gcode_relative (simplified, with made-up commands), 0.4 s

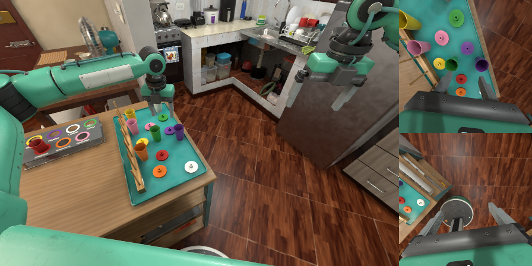R 522 -248 325, 0 0 -100, 0 -100 0, 110. L 613 224 167, -1 1 -100, 5 -100 -1, 65. Base. Camera 135 10 577, 68 9 -72, 13 -99 0

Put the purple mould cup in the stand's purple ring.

T1 G91 G1 X0.1 Y-0.6 Z-0.2
T2 G91 G1 X14.1 Y-46.0 Z-50.5
